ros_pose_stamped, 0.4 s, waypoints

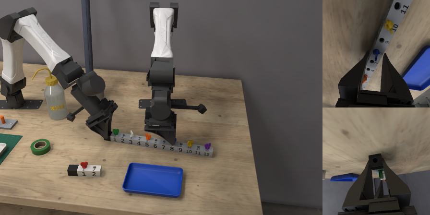R 279 94 20, 15 59 -79, -97 25 0, 25. L 333 327 43, 2 -1 -100, 100 -8 2, 32. Camera 1117 256 710, -82 3 -57, 3 100 1
right_pose: {position: {x: 0.2785, y: 0.0943, z: 0.0196}, orientation: {x: -0.581, y: 0.746, z: 0.198, w: 0.257}}
right_gripper: {position: 0.0247}
left_pose: {position: {x: 0.3334, y: 0.3267, z: 0.0431}, orientation: {x: 0.736, y: 0.677, z: 0.002, w: 0.010}}
left_gripper: {position: 0.0315}

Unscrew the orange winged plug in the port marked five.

right_pose: {position: {x: 0.2785, y: 0.0941, z: 0.0196}, orientation: {x: -0.584, y: 0.744, z: 0.198, w: 0.257}}
right_gripper: {position: 0.0143}
left_pose: {position: {x: 0.3316, y: 0.3179, z: 0.0651}, orientation: {x: 0.764, y: 0.646, z: 0.001, w: 0.004}}
